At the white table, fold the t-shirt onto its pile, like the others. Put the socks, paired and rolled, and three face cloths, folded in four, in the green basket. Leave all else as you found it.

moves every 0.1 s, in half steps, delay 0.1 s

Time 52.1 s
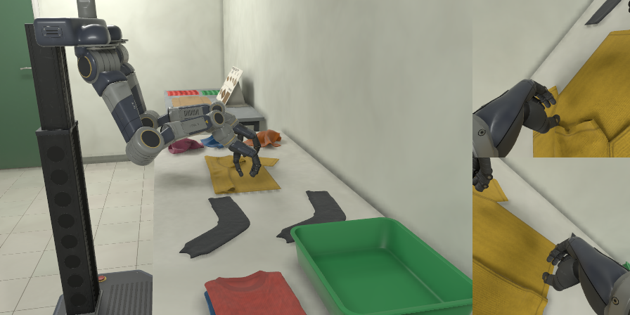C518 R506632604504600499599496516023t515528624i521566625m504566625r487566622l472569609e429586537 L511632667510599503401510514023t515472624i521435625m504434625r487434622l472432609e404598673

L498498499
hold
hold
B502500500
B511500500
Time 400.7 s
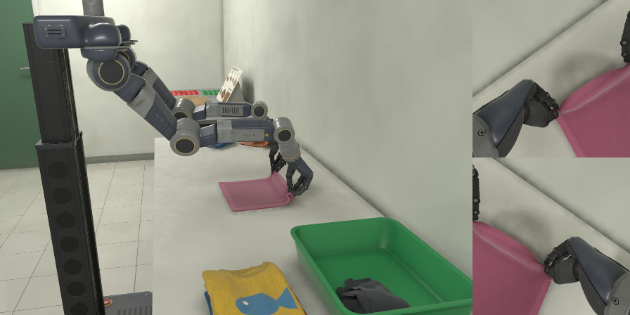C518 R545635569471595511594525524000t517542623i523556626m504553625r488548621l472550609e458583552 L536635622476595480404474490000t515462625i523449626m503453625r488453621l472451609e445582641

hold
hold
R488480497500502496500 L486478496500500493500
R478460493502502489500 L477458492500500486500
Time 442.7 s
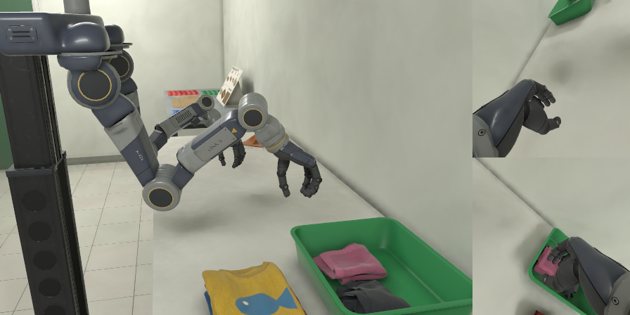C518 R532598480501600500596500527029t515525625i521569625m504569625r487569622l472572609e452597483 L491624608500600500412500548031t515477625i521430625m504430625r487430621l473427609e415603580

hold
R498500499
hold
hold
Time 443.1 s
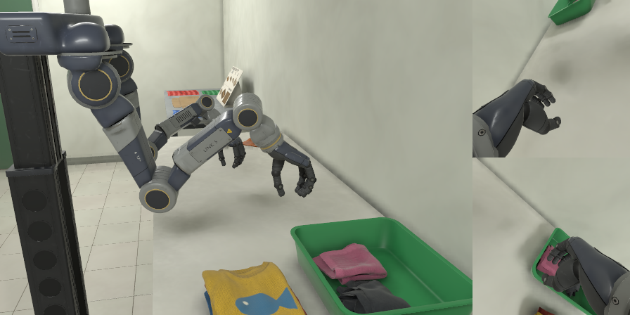C518 R530599481500600500596500527029t515525625i521569625m504569625r487569622l472572609e450598483 L491624608500600500412500548031t515477625i521430625m504430625r487430621l473427609e415603580

hold
R484500518500494500500 L493496496500496500500t500499500i500501500m500501500r500501500l500501500
R471500538500490500500 L488494492500492500500
R462502552498488499500 L485494490500490500500
R457506560498484499500 L483494489500488500500
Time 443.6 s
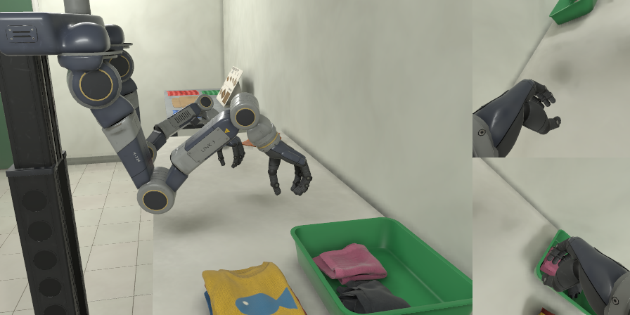C518 R527599485500600500595500531029t515525624i521569625m504569625r487569622l472572609e447599483 L490623607500600500411500545030t515476625i521431625m504431625r487430621l473428609e414604579

R453510567500482500500 L481492488501486498500
R449512572502482501500 L481490485501486498500
R447516575503480499500 L481492485500486500500
R447520575500480500500 L481492485500484500500
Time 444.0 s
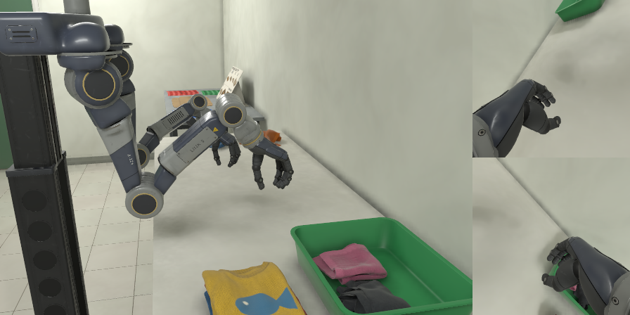C518 R517601500500600500590500543029t515525624i521569625m504569625r487569622l472572609e439601482 L486622605500600500407500536030t515476625i521431625m504431625r487431621l473428609e409604575

R448522574500480500500 L481492485500484500500
R451524573500480500500 L481492485500486500500
R454524568500482500500 L481492488500488500500
R459524561500484500500 L483492489500488500500
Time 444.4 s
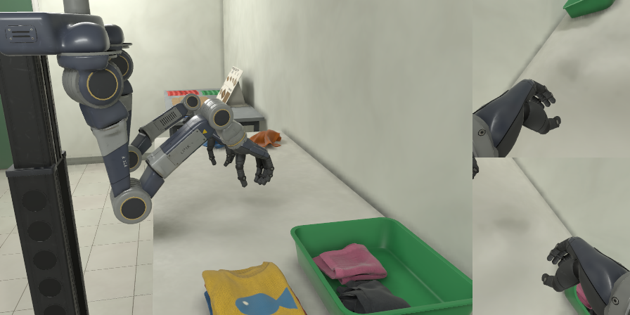C518 R506606517501600500582500557029t515525624i521569625m504569625r487569622l472572609e431603479 L482620602500600500403500524030t515476625i521431625m504431625r487431621l473428609e403605571

R465522551502486501500 L486494489500488500500
R471516541502490501500 L489494491500492500500
R483508523500494500500 L493496496500496500500
R494502506 L497498498
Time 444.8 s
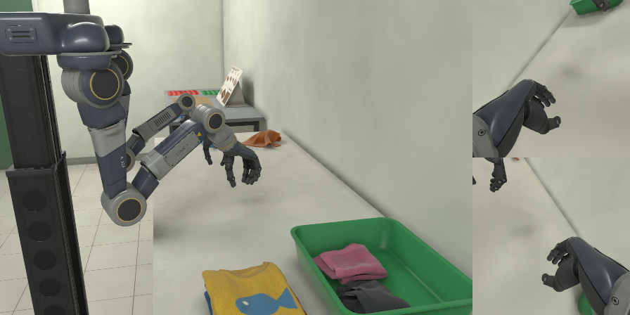C518 R499611529500600500576500565029t515525624i521569625m504569625r487569622l472572609e428604477 L479619600500600500401500516030t515476625i521431625m504431625r487431621l473428609e399605569

hold
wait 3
R499498497
hold
hold
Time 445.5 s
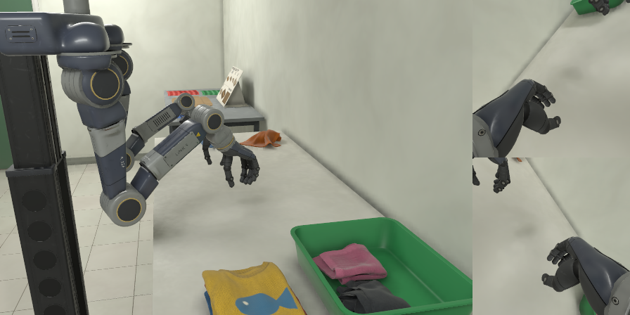C518 R498611530500600500576500566029t515525624i521569625m504569625r487569622l472572609e428604477 L479619600500600500401500516030t515476625i521431625m504431625r487431621l473428609e398605569

hold
B500501500
B500505500
B500512500
B501518500
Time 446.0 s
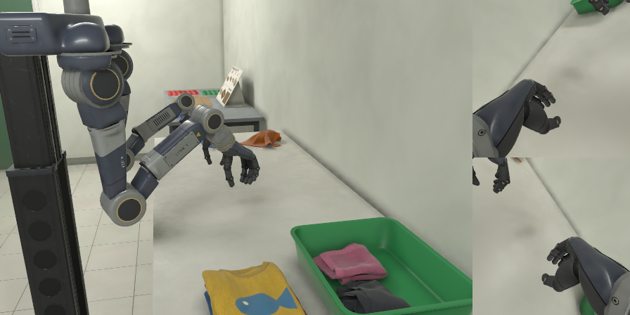C518 R498611531500600500576500566029t515525624i521569625m504569625r487569622l472572609e427604477 L479619600500600500401500516030t515476625i521431625m504431625r487431621l473428609e398605570

B501524500
B501530500
R499500502 B501535500
B501540500
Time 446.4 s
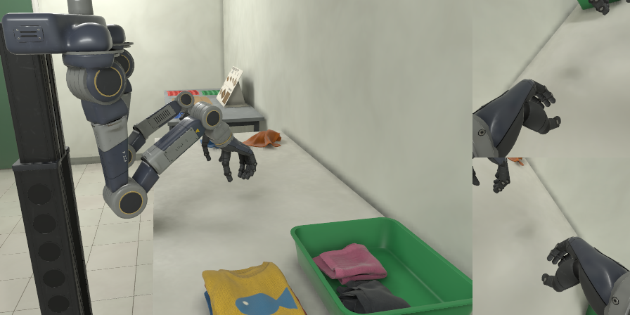C518 R496611543500600500576500566029t515525624i521569625m504569625r487569622l472572609e426604488 L477619612500600500401500516030t515476625i521431625m504431625r487431621l473428609e397605580

B501544500
B502549500
B502553500
B502556500
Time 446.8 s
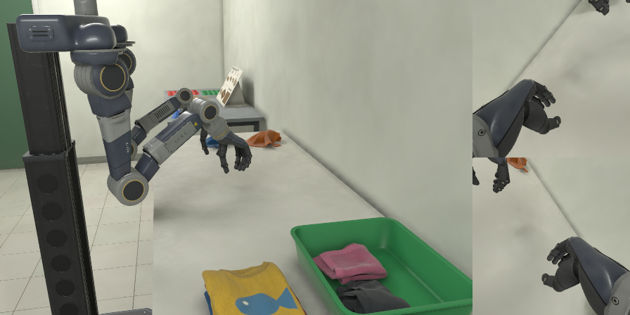C518 R493611563500600500576500566029t515525624i521569625m504569625r487569622l472572609e423604507 L474619632500600500401500516030t515476625i521431625m504431625r487431621l473428609e394605599

B502559500
R497498501 B502563499
B502565499
B502566500
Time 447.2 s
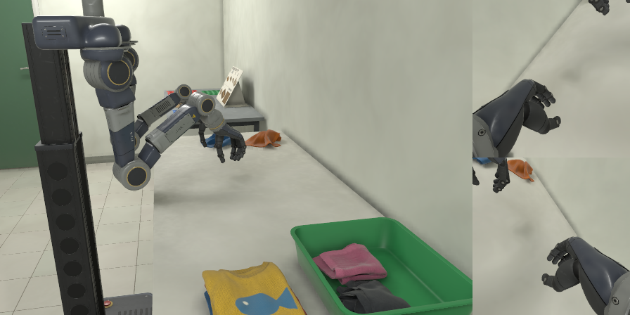C518 R489611590500600500576500565029t515525624i521569625m504569625r487569622l472572609e419604533 L470619659500600500401500516030t515476625i521431625m504431625r487431621l473428609e390605625

B502567500
B502568500
B502568500
B502567500
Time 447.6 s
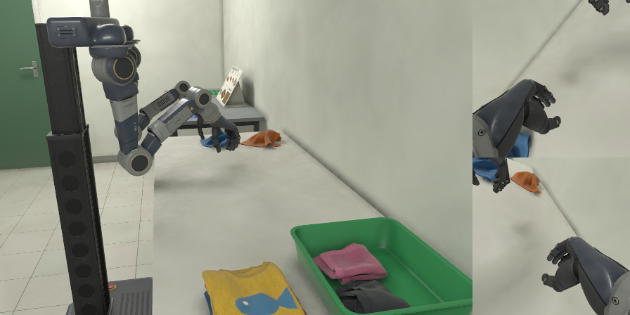C518 R485611620500600500576500565029t515525624i521569625m504569625r487569622l472572609e414604563 L465619689500600500401500516030t515476625i521431625m504431625r487431621l473428609e386605655

B502566500
B502564500
B502562500
B502560500
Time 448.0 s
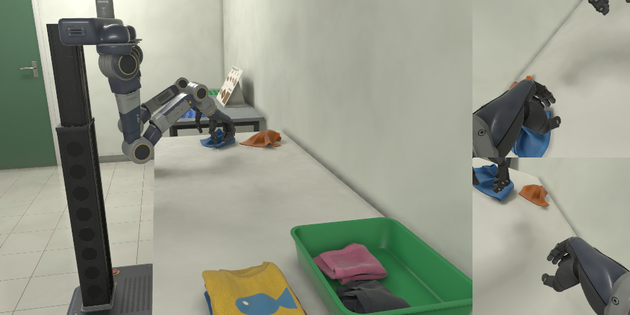C518 R481611646500600500576500565029t515525624i521569625m504569625r487569622l472572609e410604592 L461619715500600500401500516030t515476625i521431625m504431625r487431621l473428609e381605684

B502557500
B501553500
B501549500
B501544500
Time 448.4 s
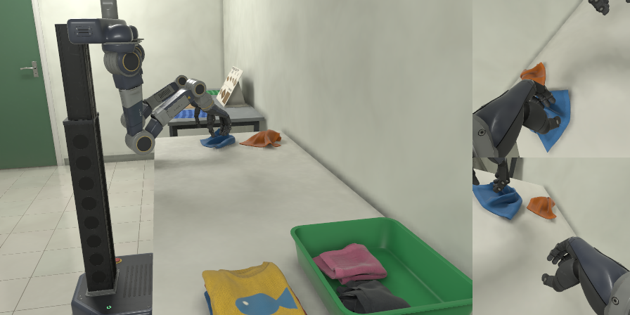C518 R477611674500600499576500565029t515525624i521569625m504569625r487569622l472572609e406604618 L457619743500600500401500516030t515476625i521431625m504431625r487431621l473428609e377605710

B502539500
B501535499
B501530499
B501524500
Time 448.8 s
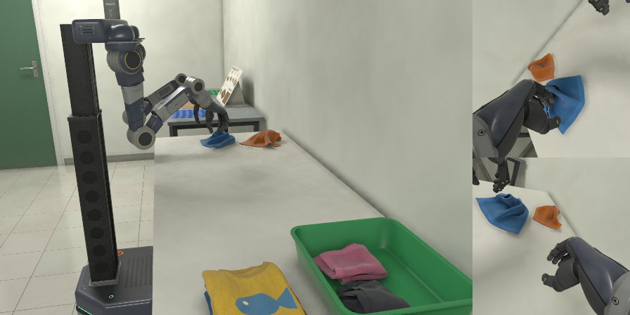C518 R474611690500600500576500565029t515525625i521569625m504569625r487569622l472572609e403604635 L455619760500600500401500516030t515476625i521431625m504431625r487431621l473428609e375605728

B501518501
B500512500
hold
hold
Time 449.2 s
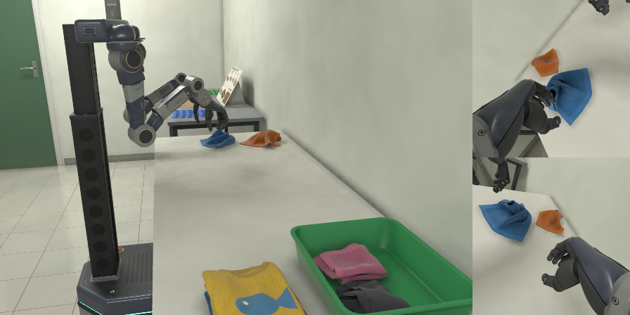C518 R473611698500600499576500565029t515525624i521569625m504569625r487569622l472572609e402604644 L454619767500600500401500516030t515476625i521431625m504431625r487431621l473428609e373605736

hold
hold
hold
L499504502
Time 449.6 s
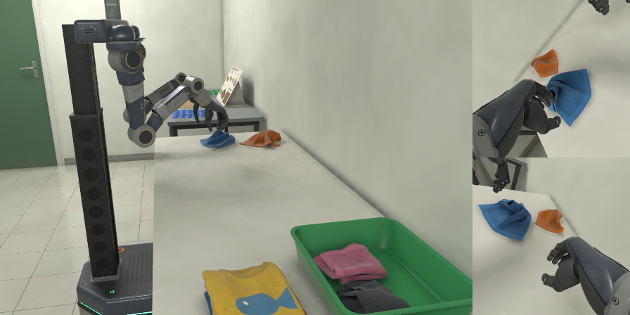C518 R473611696500600500576500565029t515525624i521569625m504569625r487569622l472572609e402604644 L454619766500600500401500516030t515476625i521431625m504431625r487431621l473428609e373605736

L498528499499504497500
L498552499499510497500
L498564499500512496500
L498564499499510494500
